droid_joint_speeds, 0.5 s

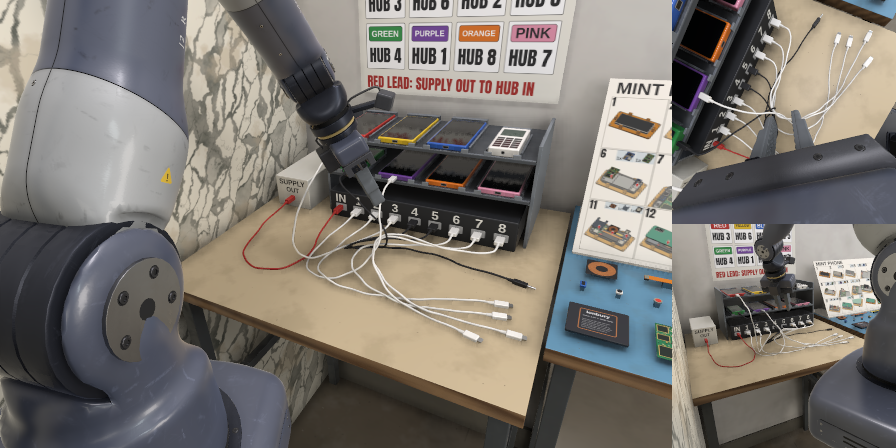R joints 14 38 93 -34 40 84, 508 -194 150, 12 -40 -91, -95 -30 0, 24. Torso joints 520. Base. Camera -161 -203 471, 87 10 -49, 7 -100 -7

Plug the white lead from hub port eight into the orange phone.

[0.26, 0.08, 0.17, -0.15, -0.02, 0.60, 0.79, 0.000, 0.000, 0.000, 0.000]
